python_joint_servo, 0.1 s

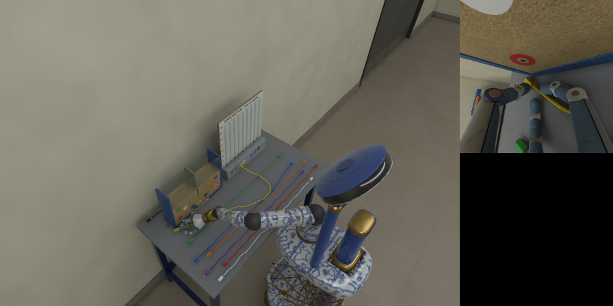R joints -57 77 -46 81 -30 -48 -119, 672 422 18, 59 65 -47, -32 -34 -88, 20, tips 0 -20 147, 16 6 145, -16 7 144. Torso joints 568. Base. Camera -269 986 1768, 47 -50 -72, -75 -66 -3
arm.servo_j([-1.000, 1.342, -0.798, 1.413, -0.523, -0.834, -2.071])
arm.gripper.move(0.020)
arm.move_thumb(0.000, -0.020, 0.147)
arm.move_index(0.016, 0.006, 0.145)
arm.move_middle(-0.016, 0.007, 0.144)
torso.move(0.568)
base.move(0.000, 0.000, 0.000)

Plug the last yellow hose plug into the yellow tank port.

arm.servo_j([-0.998, 1.344, -0.797, 1.413, -0.526, -0.833, -2.070])
arm.gripper.move(0.041)
arm.move_thumb(0.000, -0.021, 0.147)
arm.move_index(0.026, 0.019, 0.146)
arm.move_middle(-0.029, 0.018, 0.145)
